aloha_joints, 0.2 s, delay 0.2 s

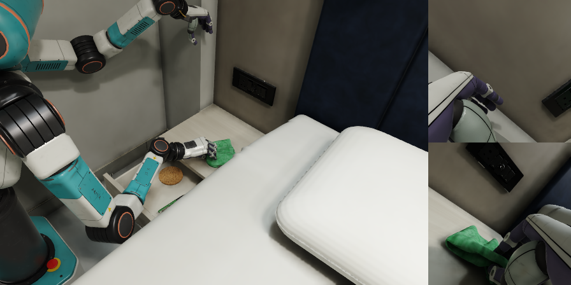R joints 32 15 -30 91 -52 -54 77, 677 -184 144, 53 -22 -82, 76 -32 57, 9, tips 15 40 121, 21 62 123, 4 65 123, -13 60 120, -28 62 108. L joints 91 1 -35 77 9 -87 34, 819 0 512, 26 0 -97, -97 0 -26, 60, tips 15 -10 122, 21 -85 123, 4 -85 123, -12 -86 120, -27 -87 105. Torso joints 37. Camera 28 -778 1035, 55 48 -69, 69 -73 4
[1.593, 0.022, -0.613, 1.339, 0.158, -1.527, 0.590, 0.65, 0.015, -0.010, 0.122, 0.021, -0.085, 0.123, 0.004, -0.085, 0.123, -0.012, -0.086, 0.120, -0.027, -0.087, 0.105, 0.556, 0.264, -0.530, 1.591, -0.902, -0.947, 1.351, 0.10, 0.015, 0.040, 0.121, 0.021, 0.062, 0.123, 0.004, 0.065, 0.123, -0.013, 0.060, 0.120, -0.028, 0.062, 0.108, 0.037]

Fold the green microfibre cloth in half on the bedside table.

[1.593, 0.022, -0.613, 1.338, 0.159, -1.527, 0.590, 0.65, 0.015, -0.009, 0.122, 0.021, -0.085, 0.123, 0.004, -0.085, 0.123, -0.013, -0.086, 0.120, -0.028, -0.086, 0.105, 0.556, 0.264, -0.530, 1.592, -0.901, -0.947, 1.351, 0.44, 0.015, 0.020, 0.122, 0.021, 0.076, 0.123, 0.004, 0.076, 0.123, -0.012, 0.075, 0.120, -0.028, 0.078, 0.107, 0.037]
